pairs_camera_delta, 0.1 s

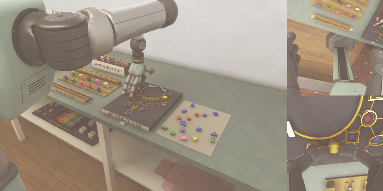R -30 -37 1115, -2 87 49, -55 40 -73, 12, tips 0 -17 129, 23 89 139, 0 12 131, -23 93 137. L -374 -462 936, 1 85 52, 94 17 -29, 126, tips 0 76 145, 23 -74 147, 0 -74 147, -23 -74 147. Base. Camera 589, -1 -85 -53

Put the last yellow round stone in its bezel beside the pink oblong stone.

R: position x=+1 y=-3 z=-2 grip=-12 thumb thumb_x=+0 thumb_y=+3 thumb_z=-2 index index_x=+0 index_y=+0 index_z=+0 middle middle_x=+0 middle_y=-3 middle_z=-2 ring ring_x=+0 ring_y=+0 ring_z=+0 | L: position x=+0 y=+0 z=+0 rotation rx=+0.0 ry=+0.0 rz=+0.0 | base forward=+0 left=+0 turn_left=+0.0
